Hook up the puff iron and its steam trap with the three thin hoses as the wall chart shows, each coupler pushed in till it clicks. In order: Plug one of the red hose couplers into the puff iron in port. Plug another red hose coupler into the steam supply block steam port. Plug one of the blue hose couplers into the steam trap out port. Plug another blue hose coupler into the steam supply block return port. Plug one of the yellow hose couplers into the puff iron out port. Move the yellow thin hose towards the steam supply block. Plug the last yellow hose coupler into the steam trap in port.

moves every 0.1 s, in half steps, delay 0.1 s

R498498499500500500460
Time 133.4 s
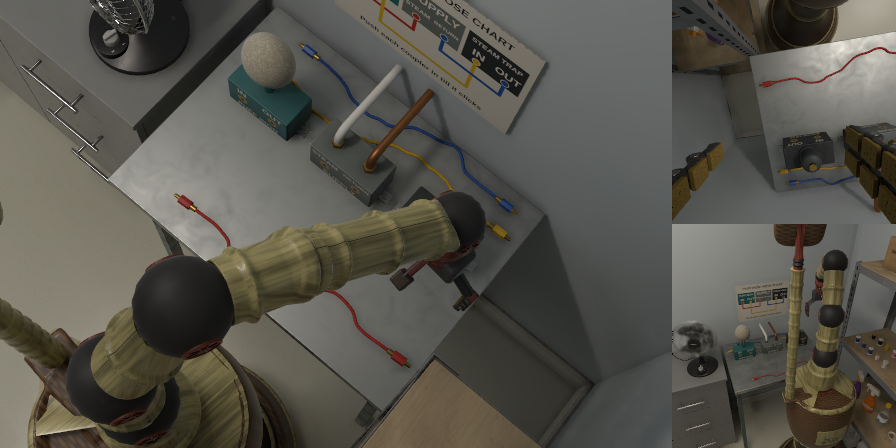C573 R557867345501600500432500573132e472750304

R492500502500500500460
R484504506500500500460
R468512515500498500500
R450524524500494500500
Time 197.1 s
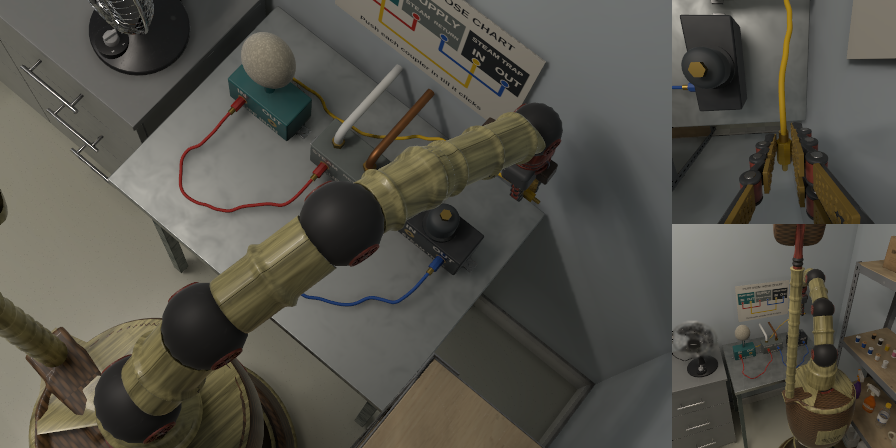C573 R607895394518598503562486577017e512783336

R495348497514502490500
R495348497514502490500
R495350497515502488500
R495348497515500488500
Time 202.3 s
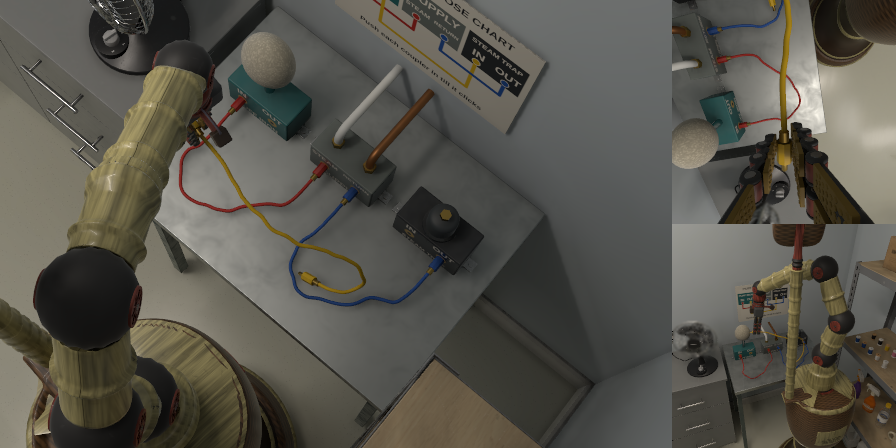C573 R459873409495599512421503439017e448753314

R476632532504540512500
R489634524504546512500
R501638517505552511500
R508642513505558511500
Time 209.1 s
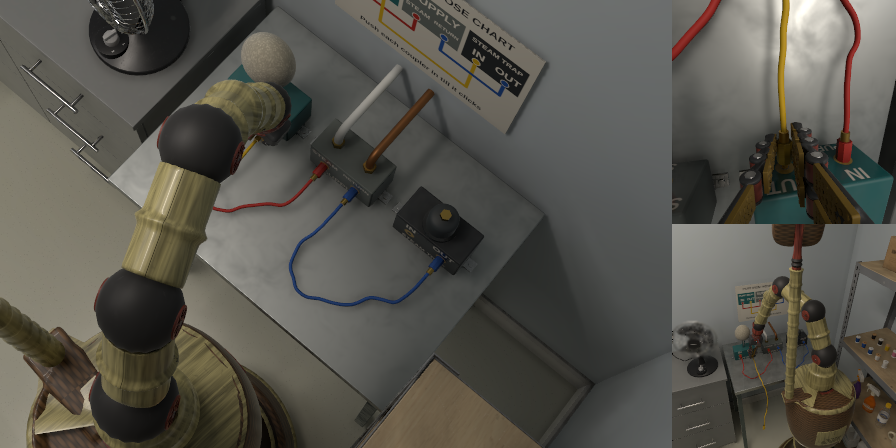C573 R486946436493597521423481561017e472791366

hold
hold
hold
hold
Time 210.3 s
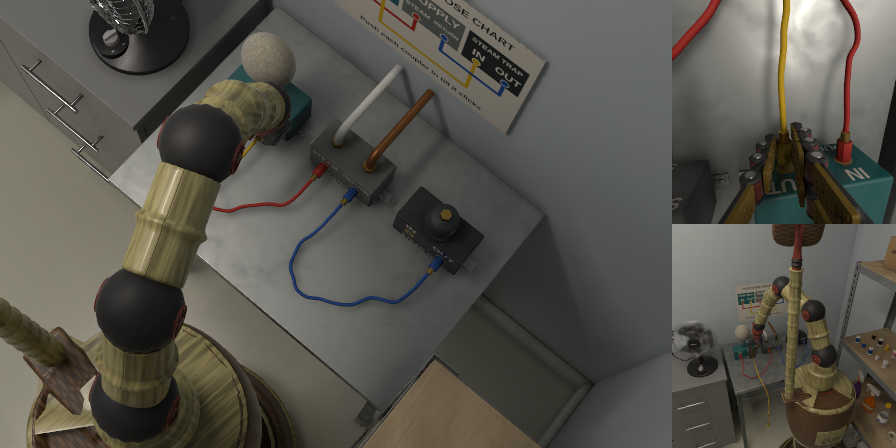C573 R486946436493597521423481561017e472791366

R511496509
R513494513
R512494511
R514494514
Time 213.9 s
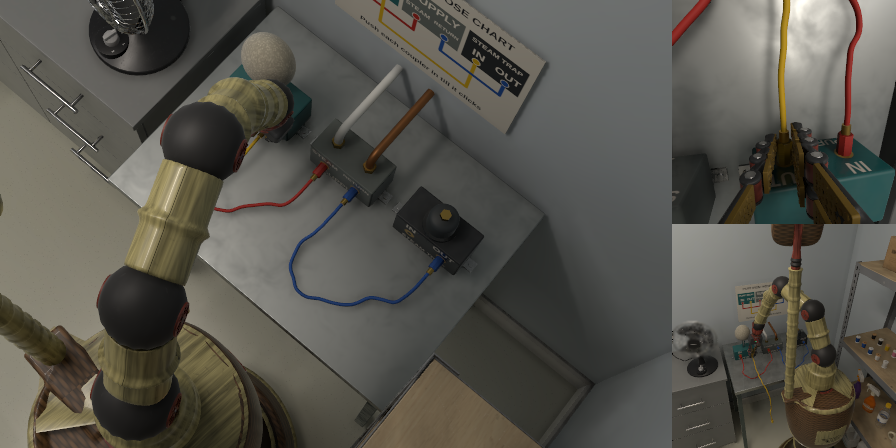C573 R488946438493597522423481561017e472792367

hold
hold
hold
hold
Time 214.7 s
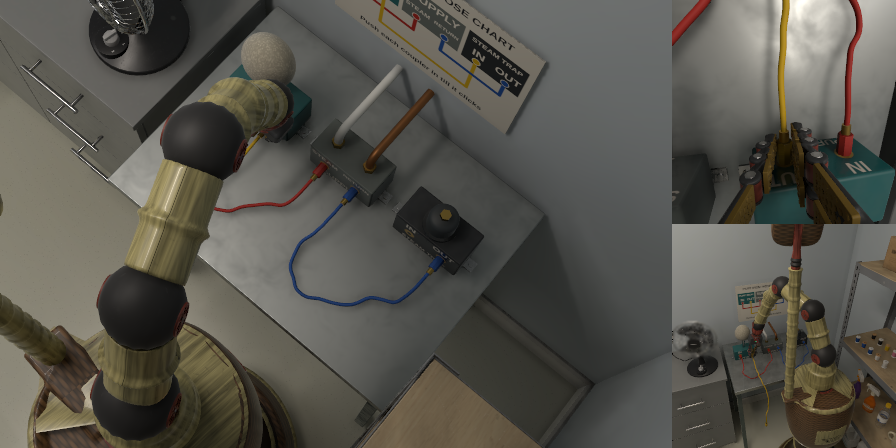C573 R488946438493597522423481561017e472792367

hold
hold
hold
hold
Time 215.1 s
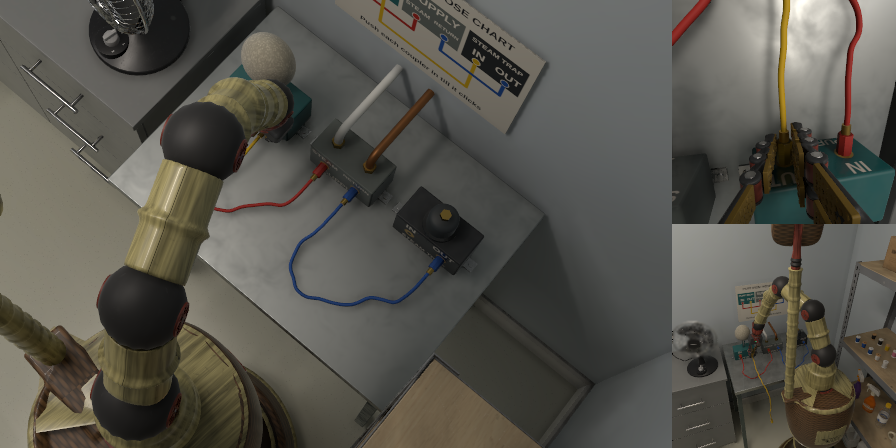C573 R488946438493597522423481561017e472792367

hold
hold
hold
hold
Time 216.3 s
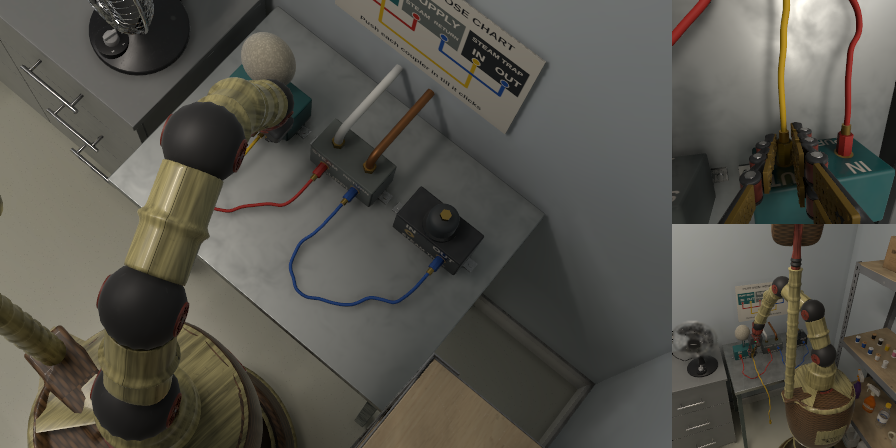C573 R488946438493597522423481561017e472792367

hold
hold
hold
hold
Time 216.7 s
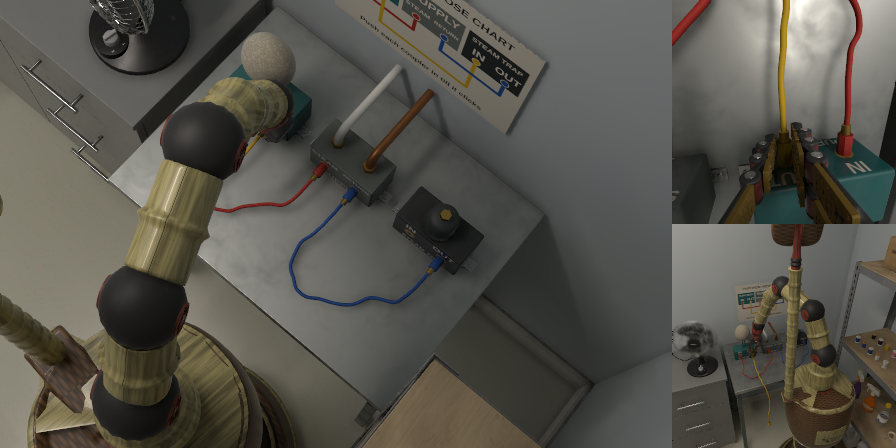C573 R488946438493597522423481561017e472792367

hold
hold
hold
hold
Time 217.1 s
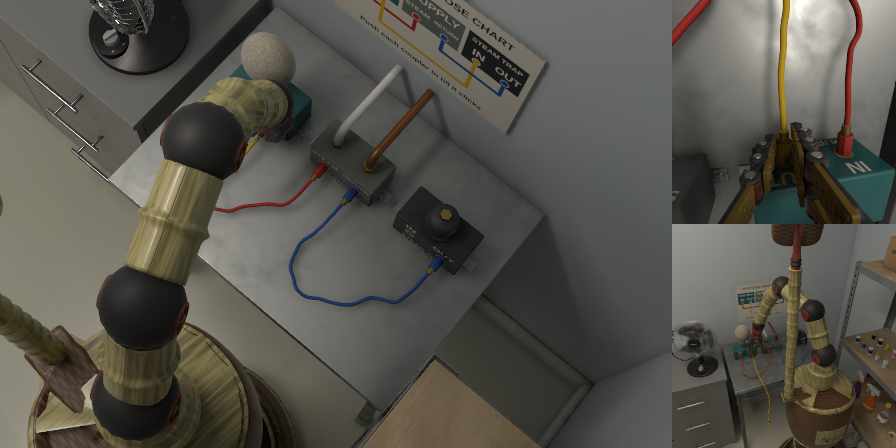C573 R488946438493597522423481561017e472792367

R496496492500500500522
hold
hold
hold
R499496494
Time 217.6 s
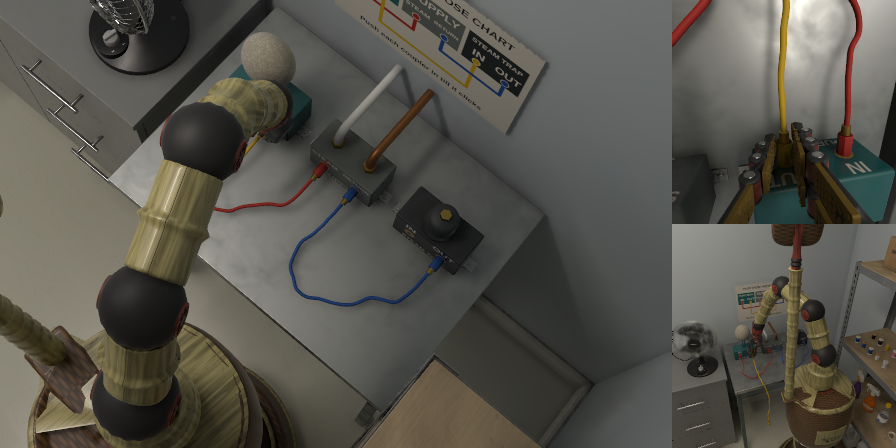C573 R487946438493597522423481561020e472791367

hold
hold
hold
hold
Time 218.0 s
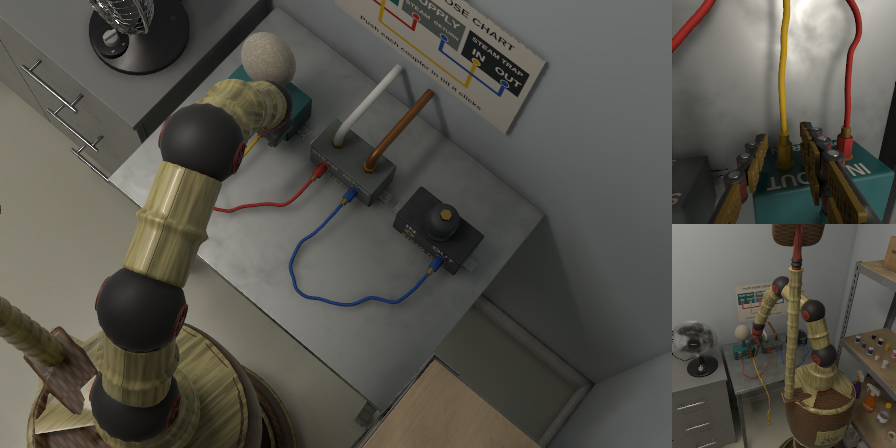C573 R487946438493597522423481561039e472792367

hold
R495488489
R491476482
R485456468
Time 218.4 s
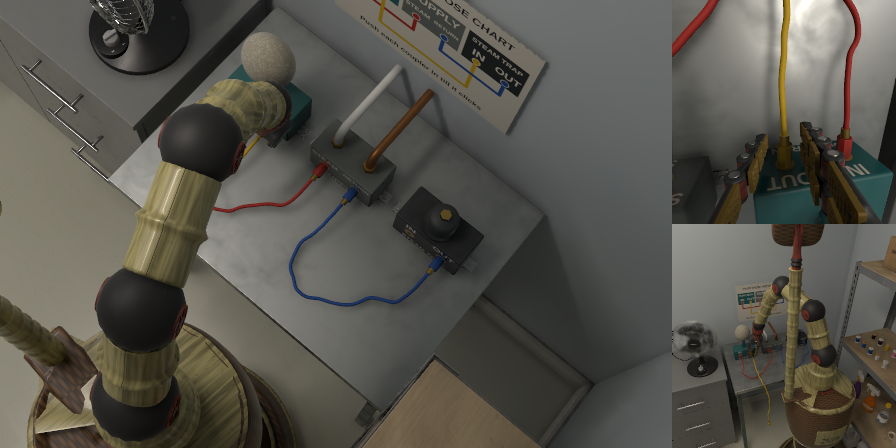C573 R487945437493597522423481561039e472791366

R477438456
R463418440
R451408429499500497500
R436410423499500494500
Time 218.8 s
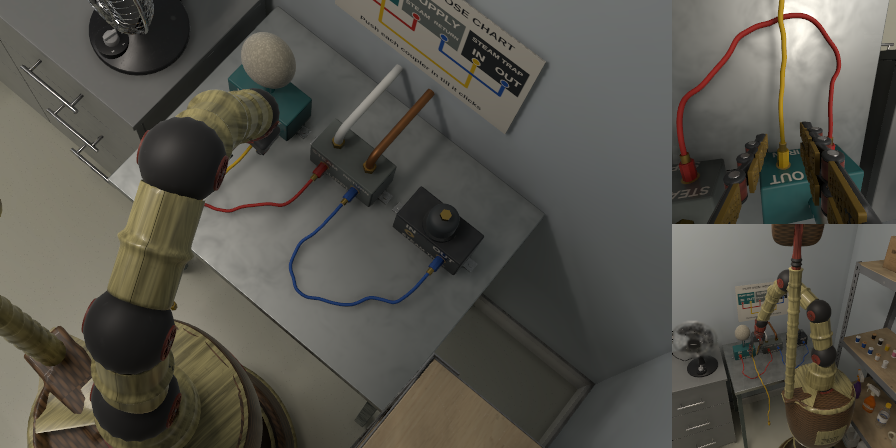C573 R480931426494597523423481561039e467780356

R422418419499502490500
R412432415499502487500
R405440415497502486500
R402448416497502486500
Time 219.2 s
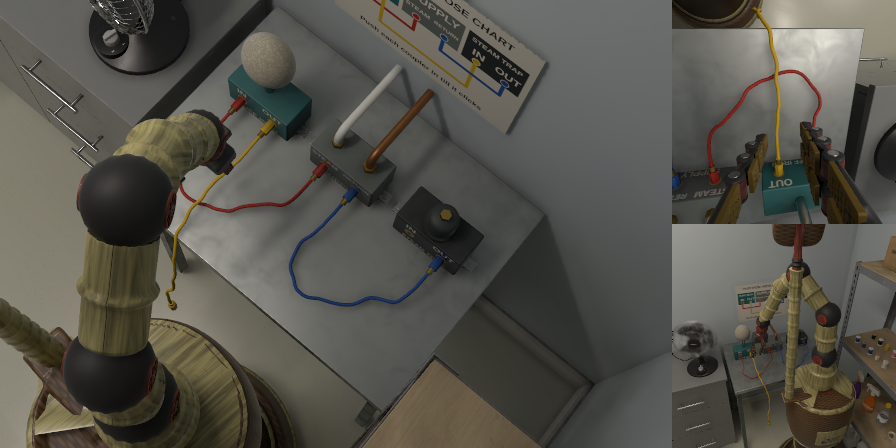C573 R460914407504597523423488562039e450760333

R401450414497502486500
R402450413500502486500
R404452414500502486500
R412458422498502489500
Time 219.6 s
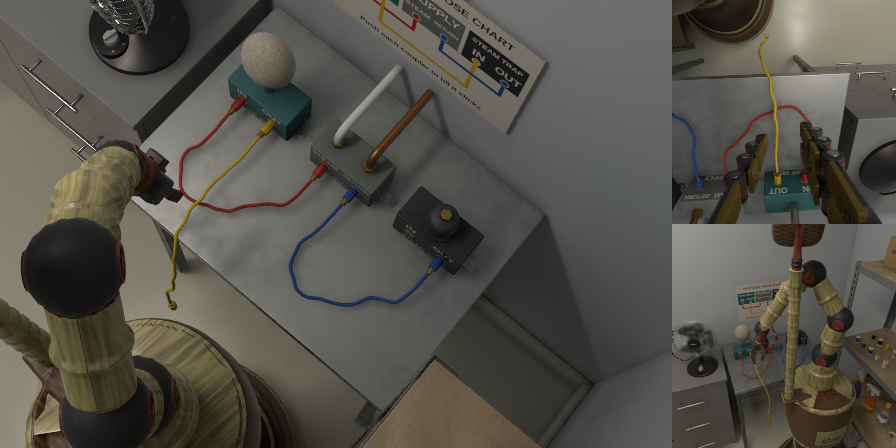C573 R439904390515596524423497564039e441755310

R424462434497502493500
R438470449
R451476458
R467484471497500501500
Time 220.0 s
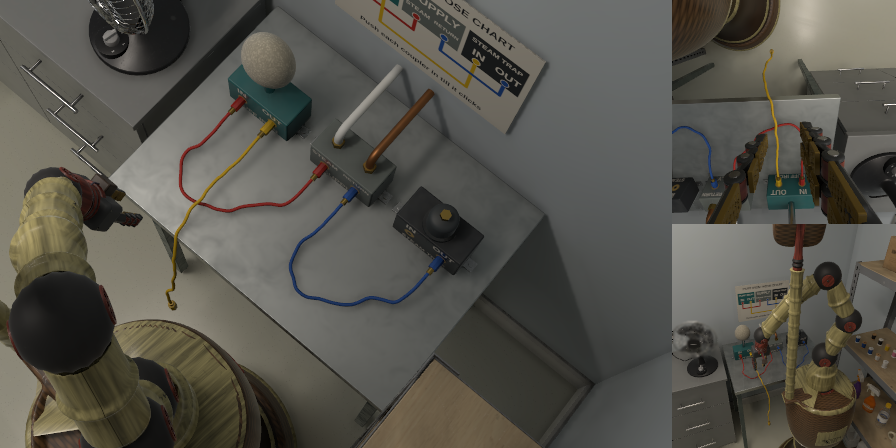C573 R426897378519595523423500564039e441753299

R480488479
R489494491
R496496495
hold
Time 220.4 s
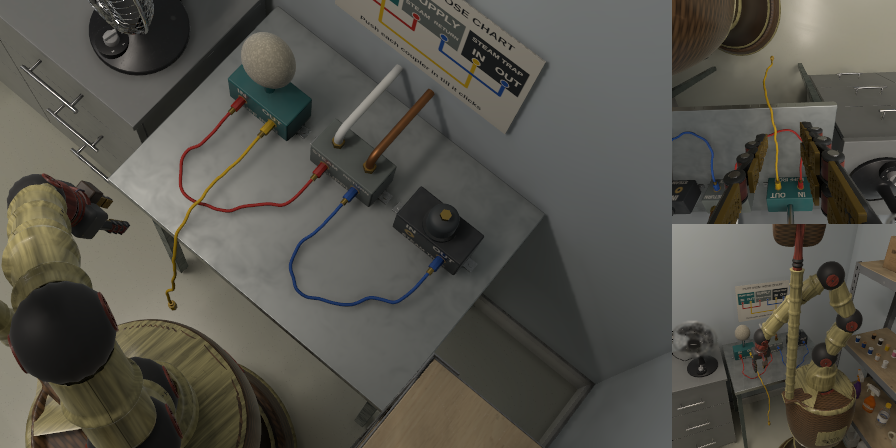C573 R423896376519596522423500564039e441753298

hold
R499500497
R499506497e496504507
R499514497e497514505
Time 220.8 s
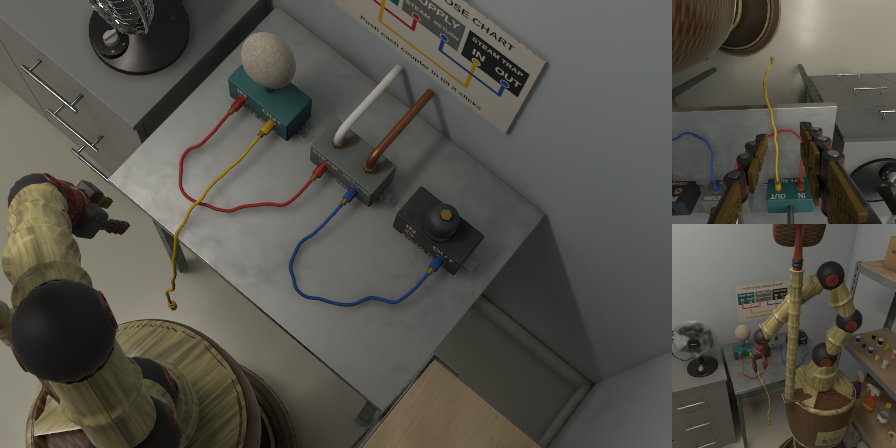C573 R423897376519596522423500564039e441753298

R501524496e498524503
R501532496e496530507
R499536497e496532509
R499536497e494534508
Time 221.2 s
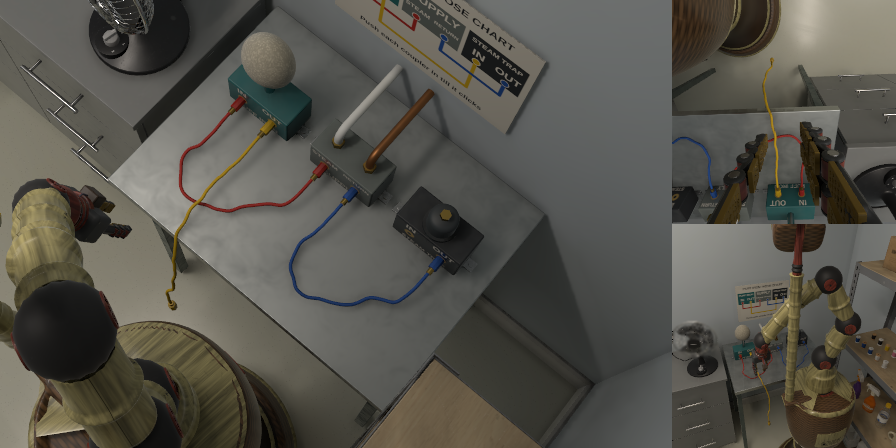C573 R423904376519596522423500564039e441759299

R499530497e498532503
R499526497e499530502
R499526497e499530502
R501530496e498532503
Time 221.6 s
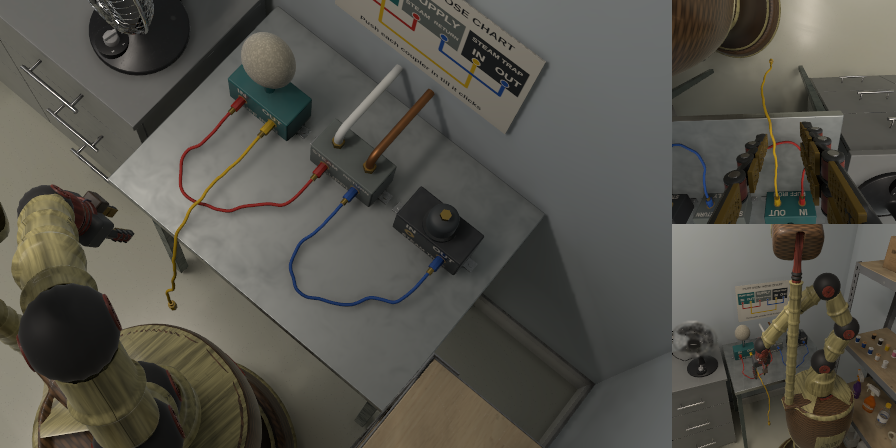C573 R423910376519596522423500564039e441765300

R499528497e499532502
R501528498e499532502
R501526498e499532502
R501530496e498532503
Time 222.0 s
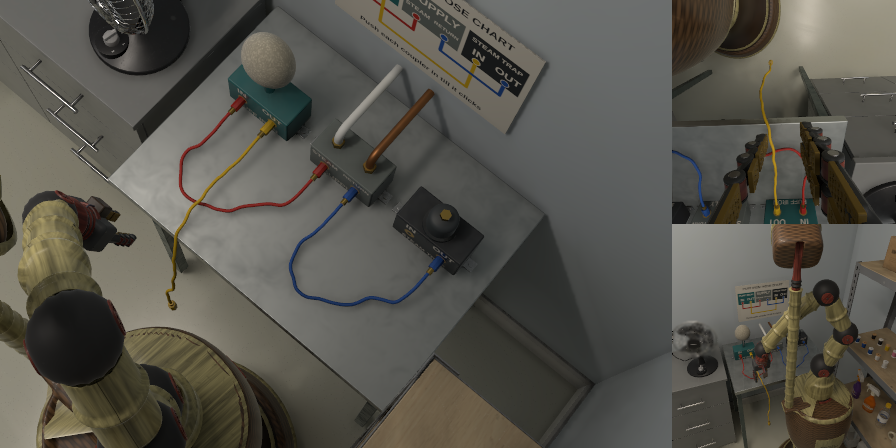C573 R423918376519596522423500564039e441773300

R499530497e498532503
R499528497e498532503
R499526497e499530502
R499528497e498530503
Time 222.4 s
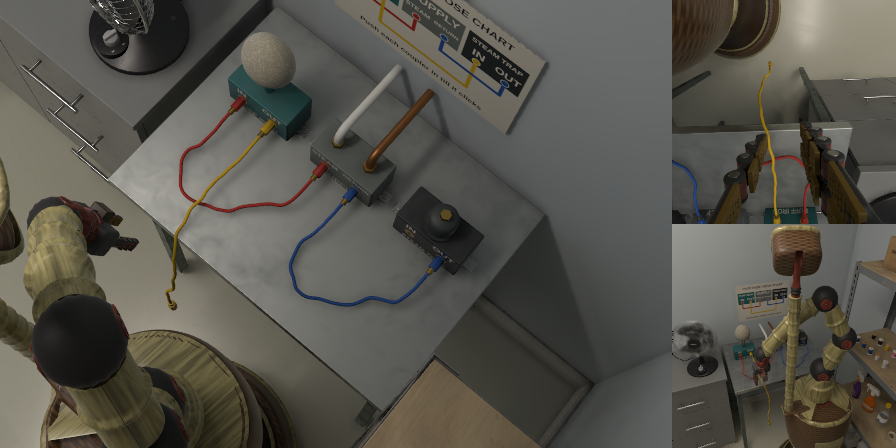C573 R423925376519596522423500564039e441780300

R499528497e498530503
R499528497e498530503
R499528497e499530502
R502528497e499530502
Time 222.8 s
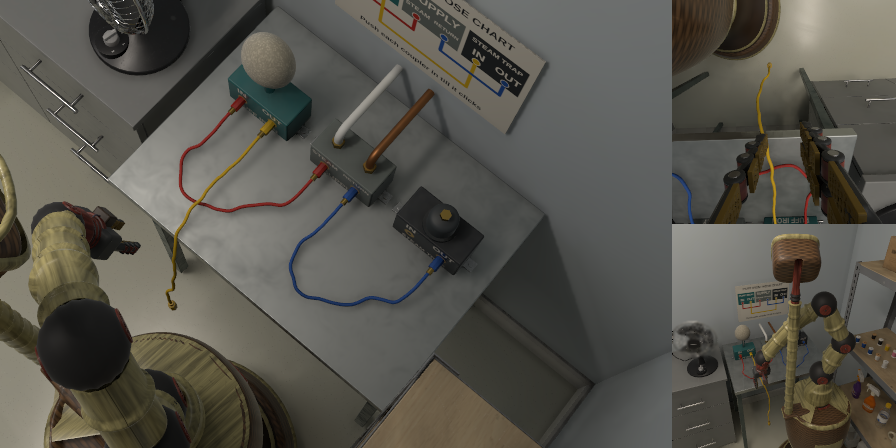C573 R423931376519596522423500564039e440786300

R502524497e501530498
R499526497e499530502
R499528497e498532503
R499528497e498532503
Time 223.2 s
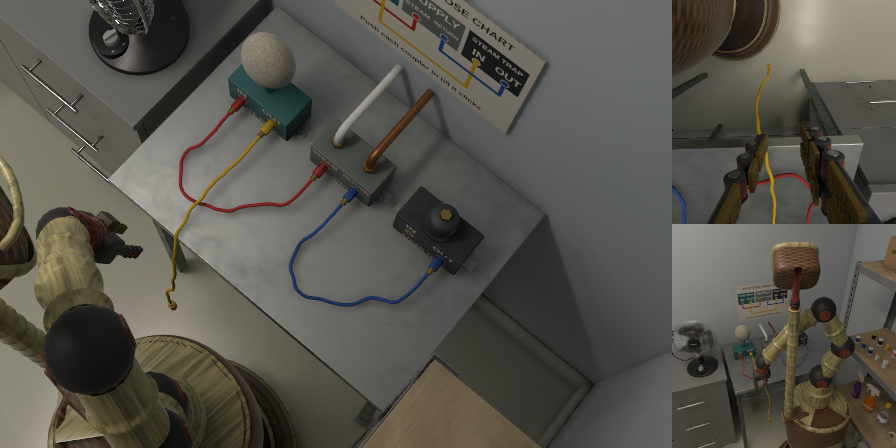C573 R423937376519596522423500564039e441791299

R499526497e499530502
R499526497e499528502
R501528498e498530503
R501526498e499530502
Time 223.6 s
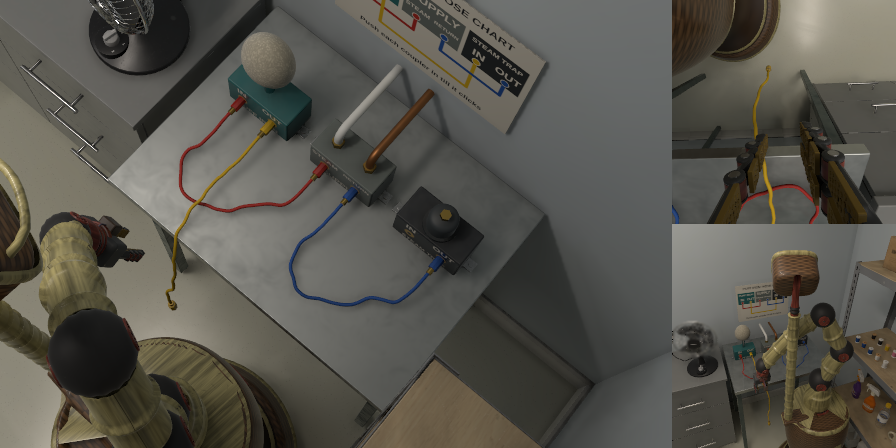C573 R423944376519596522423500564039e441799300

R499526497e499530502
R499526497e498530503
R499528497e498530503
R499526497e499530502
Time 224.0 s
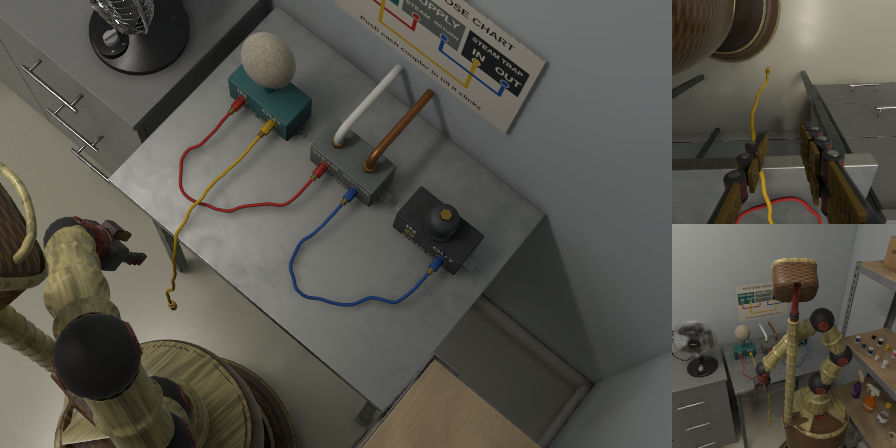C573 R423950376519596522423500564039e441804300

R499526497e499530502
R501526498e498530503
R501526498e498530503
R499526497e499528502
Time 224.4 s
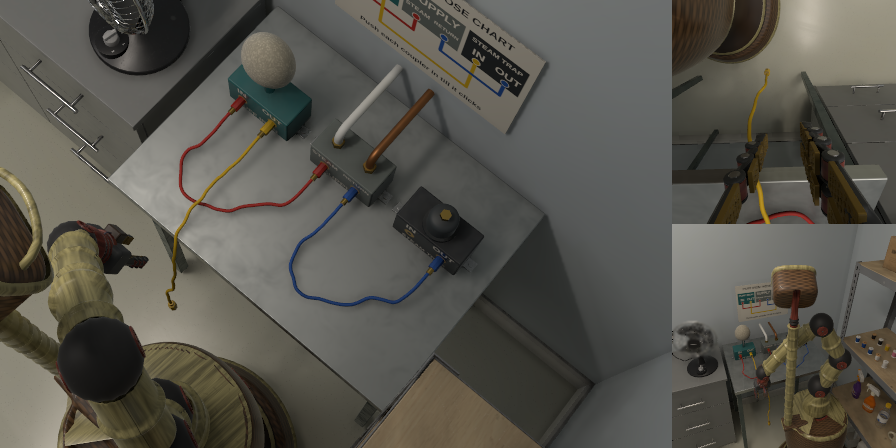C573 R423956376519596522423500564039e441810300

R499524497e500528500
R499518497e501526496
R499510497e502520494
Re501508498
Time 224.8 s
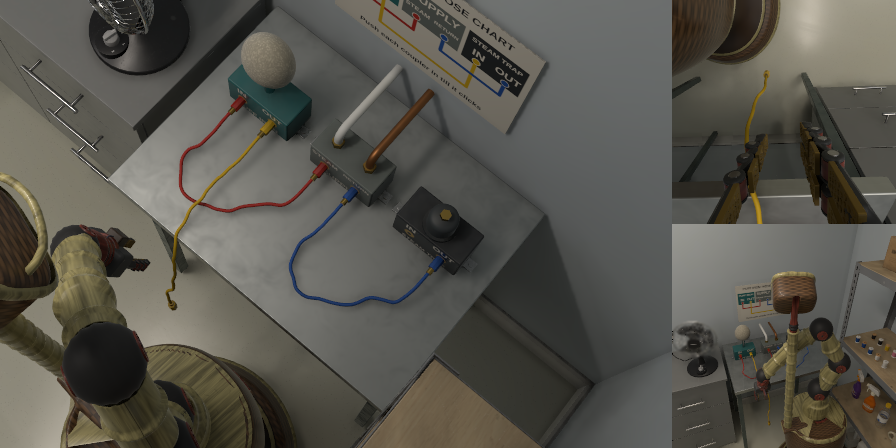C573 R423961376519596522423500564039e441817299

Re499502502
hold
R501498498
hold
R503500495
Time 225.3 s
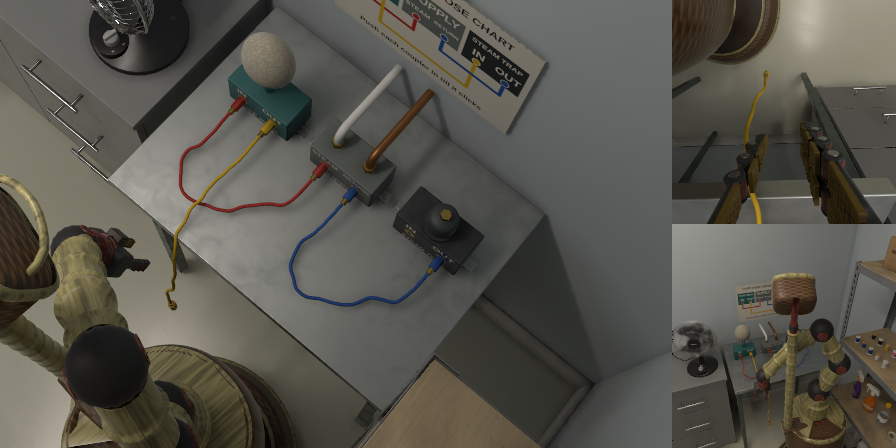C573 R423961376519596522423500564039e441818298

R508506488
R518514481504500498500
R532526471509500494500
R542536463511500491500
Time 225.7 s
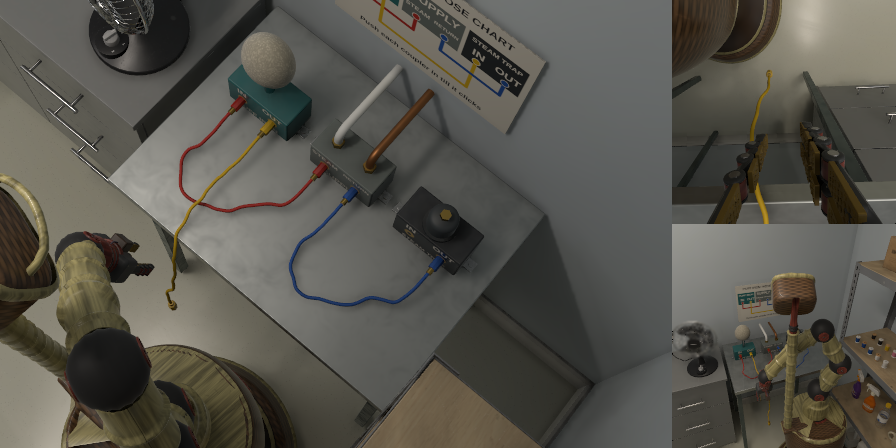C573 R427965373521595525423500564039e442819296

R543540464514500490500
R539544473514500490500
R535548487511500491500
R528552502509500494500e487538523
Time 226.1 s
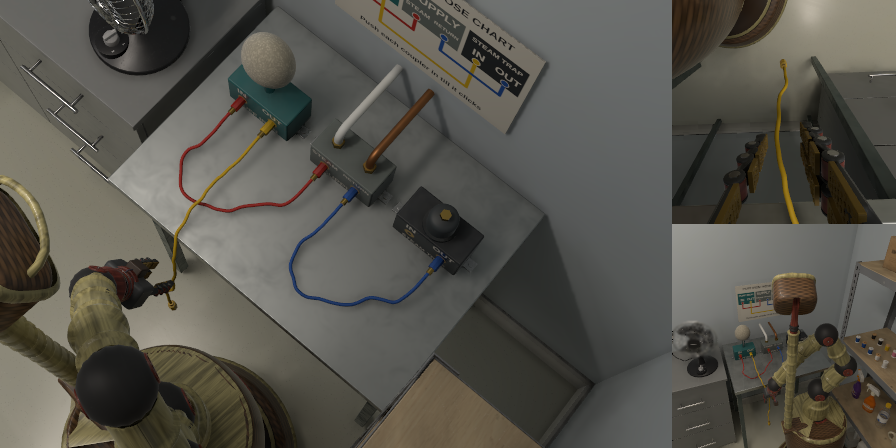C573 R435975367528590533424500564039e444826293

R523554513505500496500
R519550515
R513536513
R509526508
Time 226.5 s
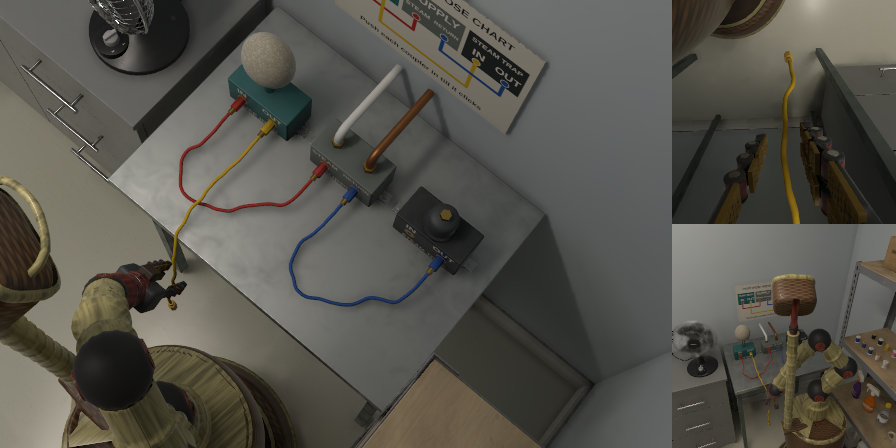C573 R439985370529589534424500565039e441832299

R507516507
R505510503
hold
hold
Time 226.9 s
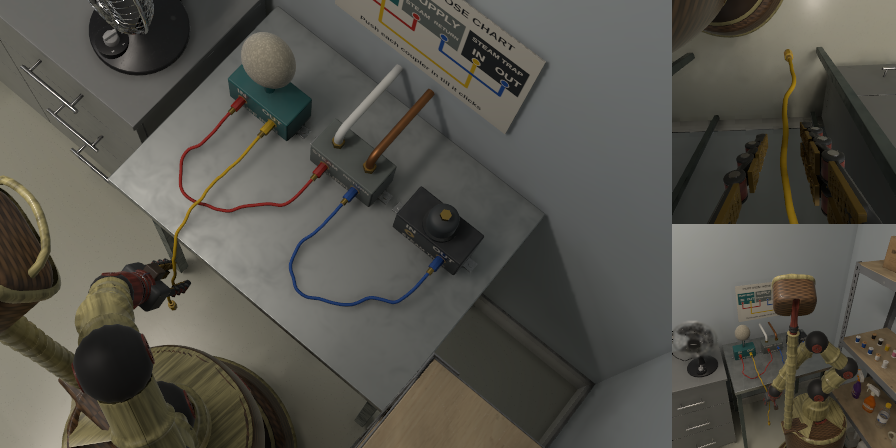C573 R440989372529589534424500565039e440836302

hold
R501498498502500501461
hold
hold
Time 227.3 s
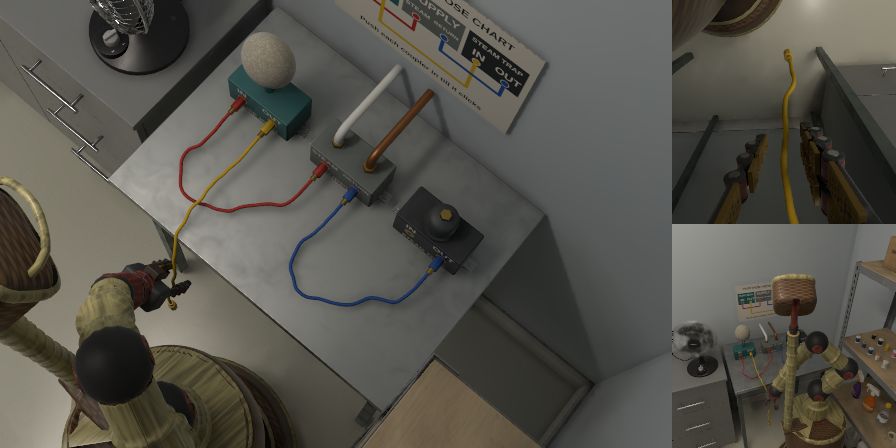C573 R440989372529589535424499565039e440836301

R498496499
hold
hold
hold
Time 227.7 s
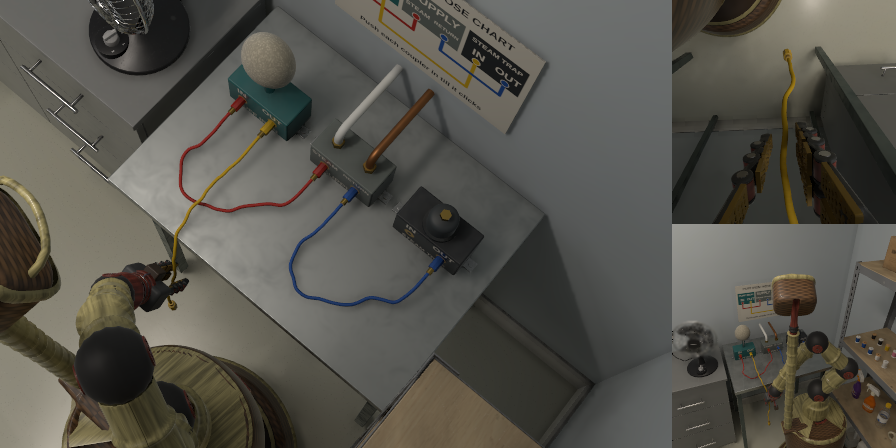C573 R440989372529589535424499564020e440836302

hold
hold
hold
hold
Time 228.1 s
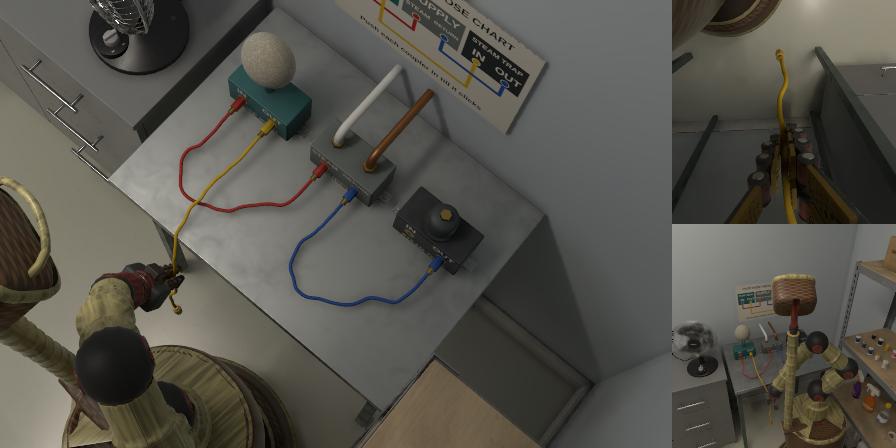C573 R440989372529589535424499564005e440836302

hold
hold
hold
hold
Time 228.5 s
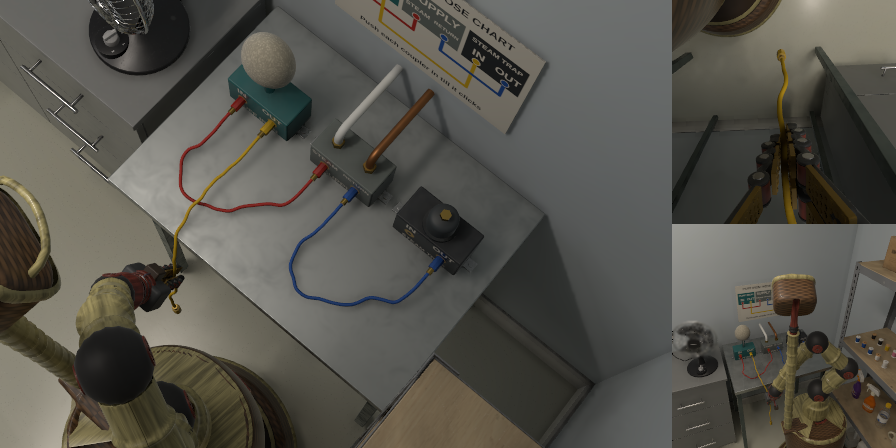C573 R440989372529589535424499564005e440836302

hold
hold
hold
hold
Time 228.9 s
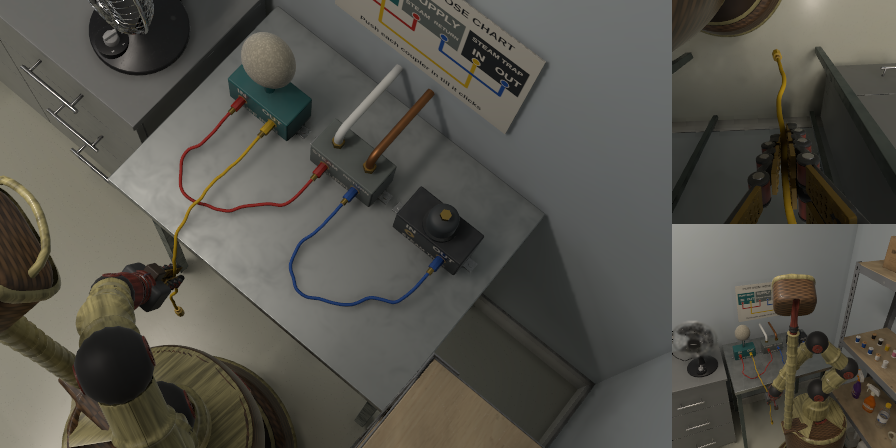C573 R440989372529589535424499564005e440836302

hold
hold
hold
hold
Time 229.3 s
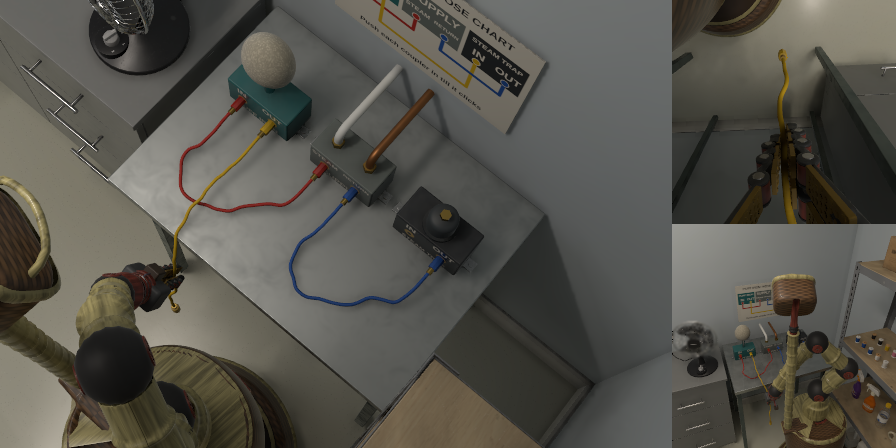C573 R440989372529589535424499564005e440836302

hold
hold
hold
hold
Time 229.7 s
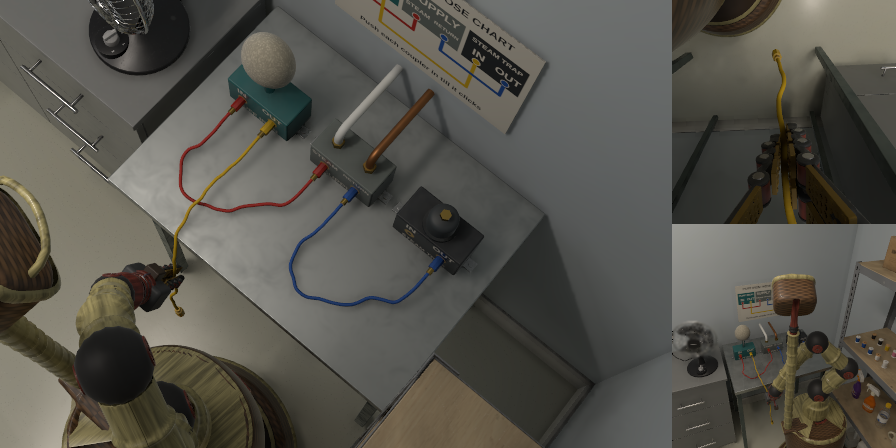C573 R440989372529589535424499564005e440836302

hold
hold
hold
hold
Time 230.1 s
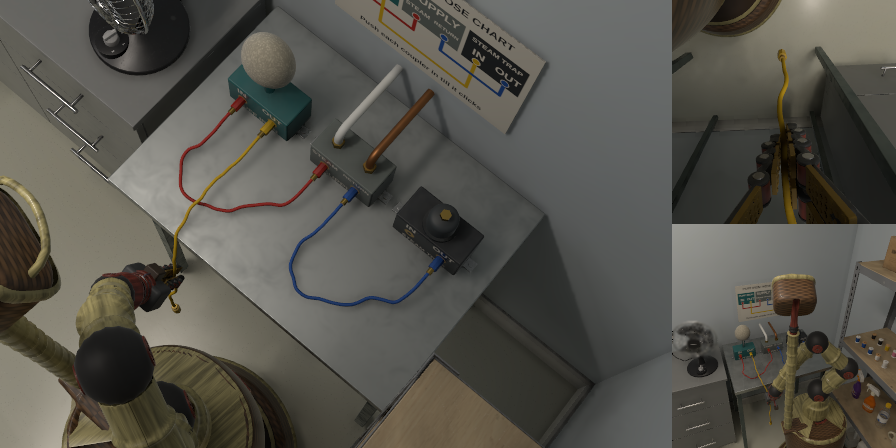C573 R440989372529589535424499564005e440836302

hold
hold
R498486496
R496472495497500501500
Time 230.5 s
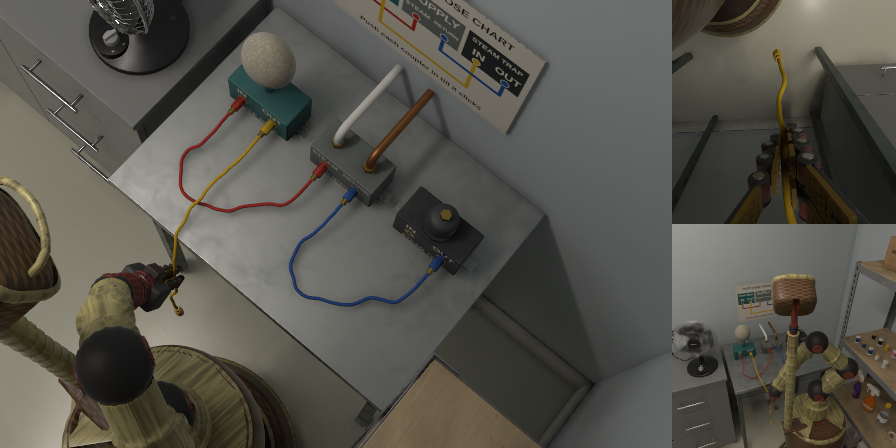C573 R440989372529589535424499564005e440836302

R491450492495500504500
R491430489491500506500
R487406487487500508500
R489392488486500510500
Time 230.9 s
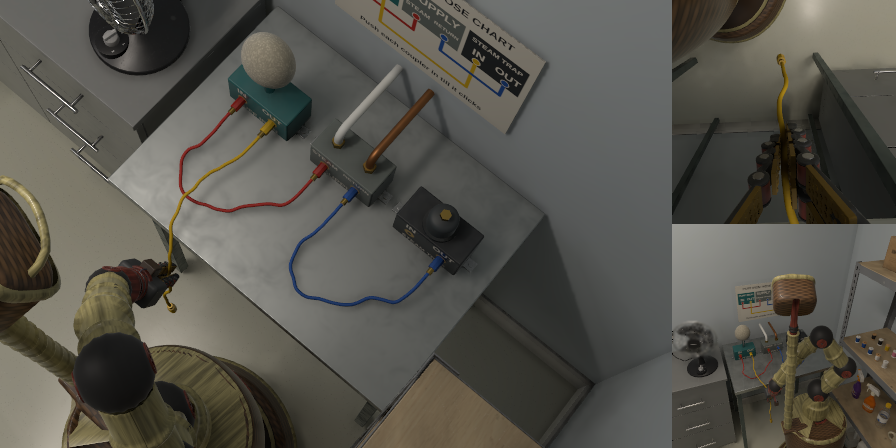C573 R438974370524592530423499564005e443823296

R492386490484500509500
R497384493483498511500e524464427
R504384501482494512500e519482424
R510384507481490514500
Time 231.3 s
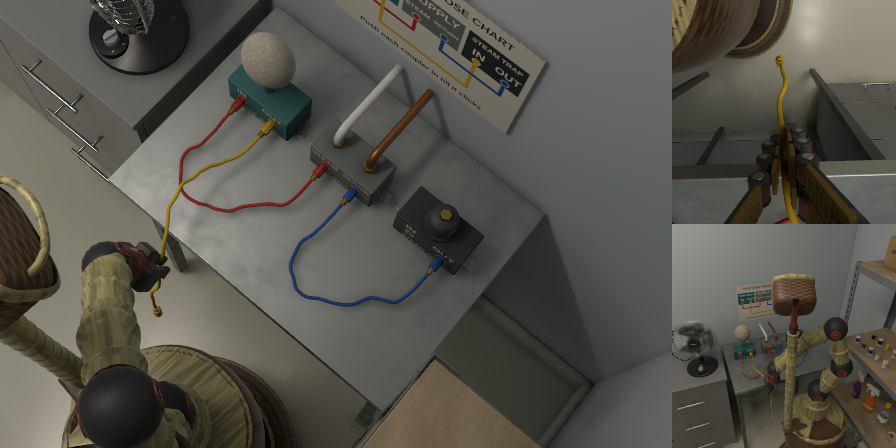C573 R437953368517596522422499563005e447815284

R517386514479486513500
R524388518479484513500
R530388523478484512500
R538390526478482512500
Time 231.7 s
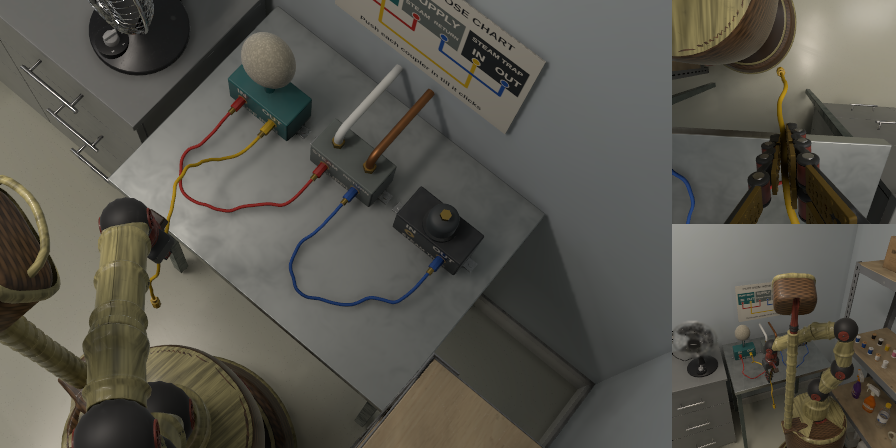C573 R442927372504600508415499553005e446811274

R544394527476478511500
R550398526476474511500
R562406522476466508500
R574416518474458507500
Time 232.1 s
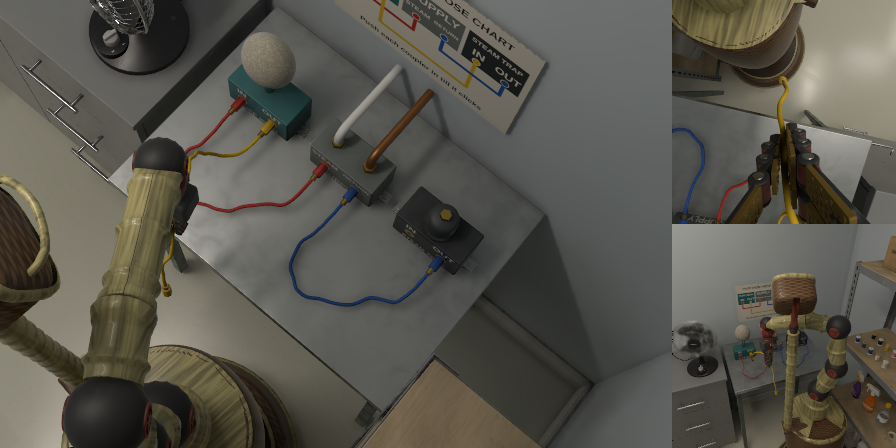C573 R453906378496600491406499535005e444809284

R587438510475450505500
R596460504477442502500
R599480496479438498500
R599494492481438497500
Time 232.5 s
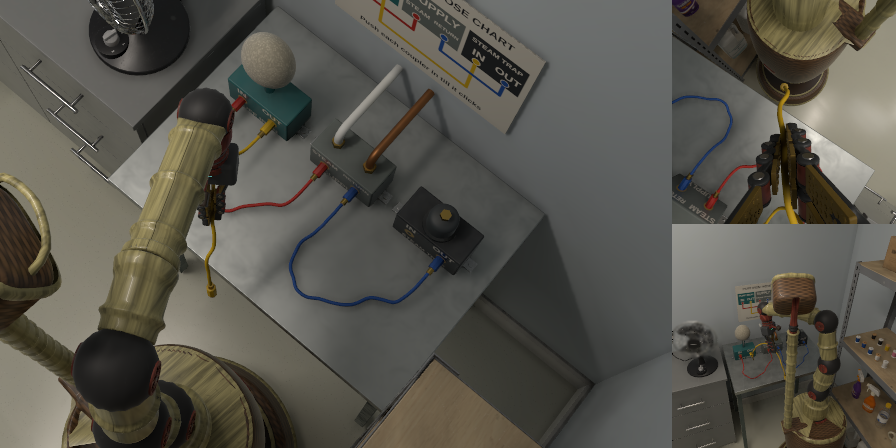C573 R470897380499597476400499502005e446808296

R599504489482438495500
R598508486484436492500
R593518483485436490500
R586532476486438488500
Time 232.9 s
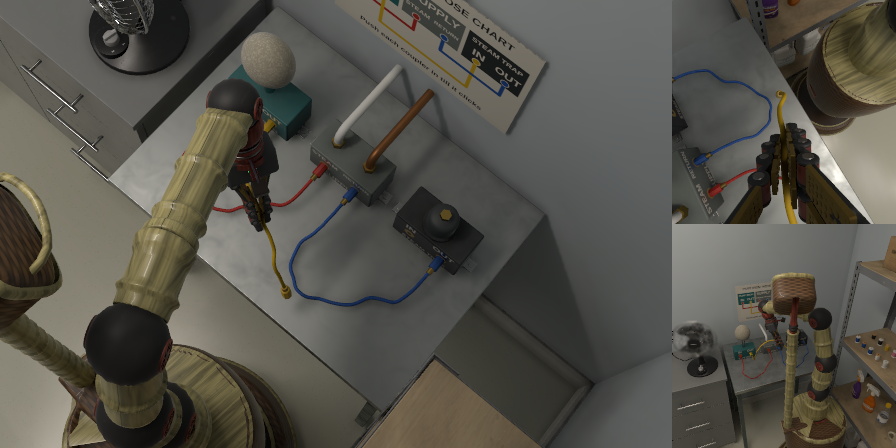C573 R493899377517592466412499453005e449809304

R576554469486440486500
R563572460487442487500
R543588454490450486500
R528596451492460487500
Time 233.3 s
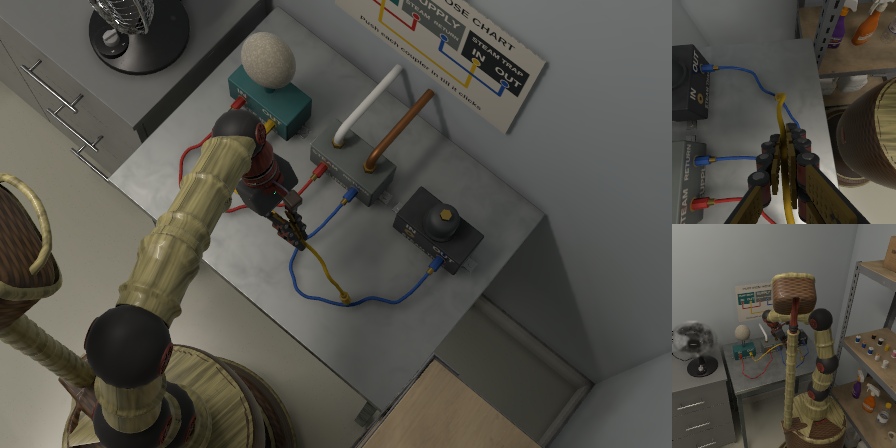C573 R506914370539587469437500422005e448810302

R516600451493468488500
R509600453495472489500
R504590457497474491500
R504576462497478493500
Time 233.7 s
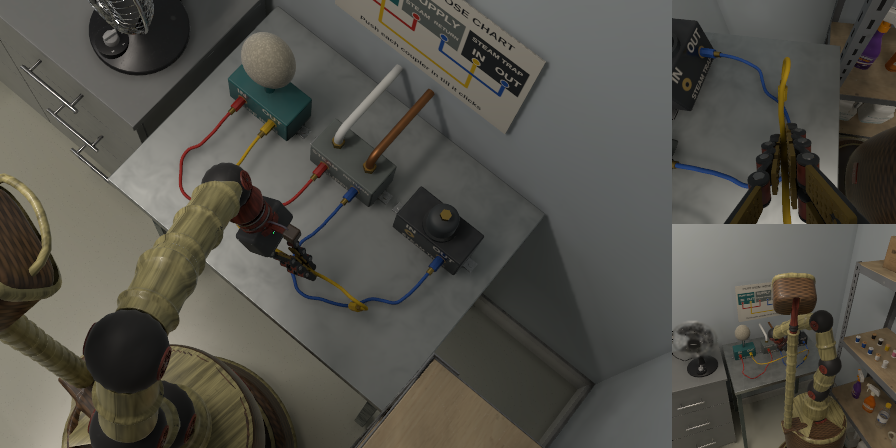C573 R509935361552581474455500411005e448812303

R502558468499482494500
R502544475498486496500
R501528484499492497500
R502518489501496498500
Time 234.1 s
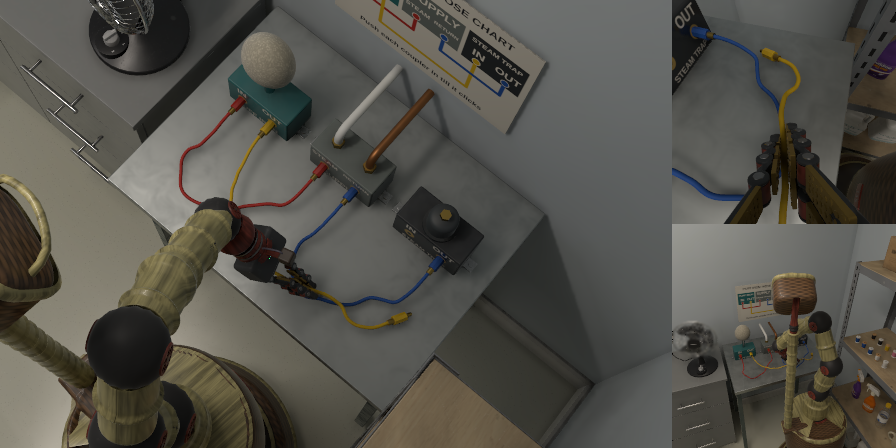C573 R509945356557579478464500407005e449813304

R500506493500498500500
R499500494500498500500
hold
hold
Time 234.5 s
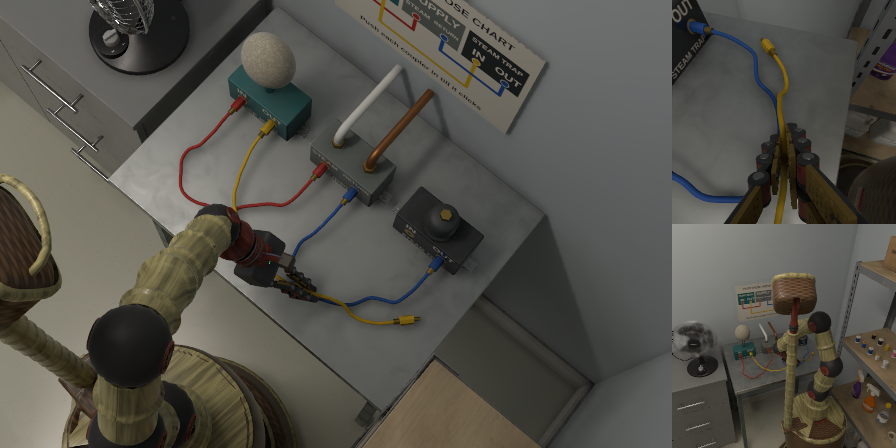C573 R509947355558579479465500406005e449814304

R501498496500508500500
R500500493500516500500
R500502493500518500500
R500502493500516500534
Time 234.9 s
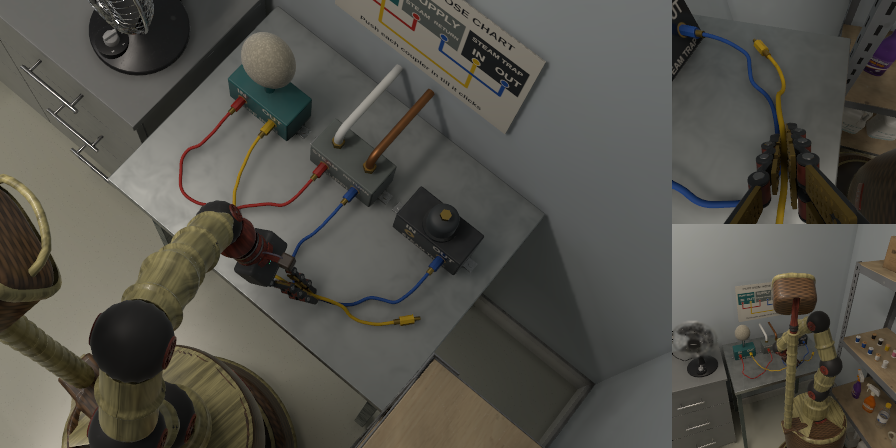C573 R509947355556579475458500409005e450814306

R500500493500510500500
hold
hold
R498496499500500500500
